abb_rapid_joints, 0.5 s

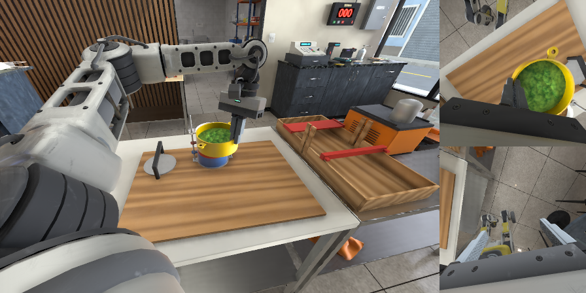R joints -7 133 40 109 -40 97 -139, 313 -255 386, 0 0 -100, 0 -100 0, 110. L joints 116 57 -109 92 -67 102 44, 418 309 220, -22 -4 -97, -16 99 0, 3. Torso joints 362. Base. Head 44 35. Camera 103 62 472, 59 57 -57, 70 -71 0
T_ROB_R: MoveAbsJ [-6.9,132.8,39.6,109.5,-40.0,97.1,-138.9], vmax, fine, tool0;
T_ROB_R: g_MoveTo 110.0;
T_ROB_L: MoveAbsJ [115.7,56.6,-109.0,92.4,-66.9,101.8,43.7], vmax, fine, tool0;
T_ROB_L: g_MoveTo 3.3;
Set_torso [361.7];
Set_base [0.0,0.0,0.0];
Set_head [44.4,35.0];

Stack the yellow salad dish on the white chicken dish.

T_ROB_R: MoveAbsJ [-7.0,132.6,39.4,109.9,-40.2,96.9,-138.8], vmax, fine, tool0;
T_ROB_L: MoveAbsJ [116.7,56.2,-109.6,79.2,-74.8,108.7,9.0], vmax, fine, tool0;
T_ROB_L: g_MoveTo 0.3;
Set_torso [363.6];
Set_base [-0.1,-0.1,0.0];
Set_head [44.3,34.9];
